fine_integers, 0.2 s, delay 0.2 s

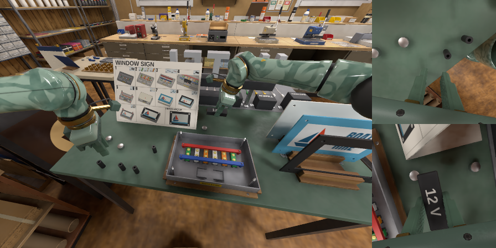R 627 -142 100, 16 18 -97, 98 -18 12, 29. L 415 266 113, 1 0 -100, -90 -44 -1, 23. Base. Head 0 44. Camera 181 0 450, 72 0 -70, 0 -100 0
62683,-14196,10019,-23584,-19882,-3668,2922,41493,26572,11259,-26626,16609,-109,2271,0,0,0,12,7680

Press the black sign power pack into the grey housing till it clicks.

52409,-12053,10045,-23199,-19705,-3174,0,41479,26567,11275,-26617,16603,-112,2271,-7,-13,0,7,7682
